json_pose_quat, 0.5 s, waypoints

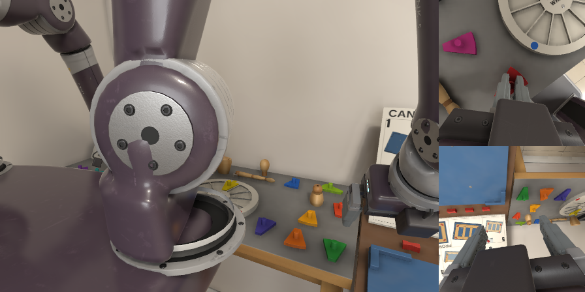R 270 -411 159, 65 6 -76, -10 100 -1, 94. L 456 148 55, 24 -34 -91, -81 -59 0, 12. Base. Camera -139 -314 383, 89 36 -29, 37 -93 -2
{"right": {"position": [0.270, -0.411, 0.159], "rotation": [0.345, -0.047, 0.937, 0.014], "gripper": 0.094}, "left": {"position": [0.456, 0.148, 0.055], "rotation": [0.097, 0.871, -0.444, 0.189], "gripper": 0.012}, "base": [0.000, 0.000, 0.000]}

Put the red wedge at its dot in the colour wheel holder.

{"right": {"position": [0.269, -0.411, 0.159], "rotation": [0.345, -0.047, 0.937, 0.015]}, "left": {"position": [0.464, 0.003, 0.100], "rotation": [0.160, 0.775, -0.586, 0.174], "gripper": 0.000}}
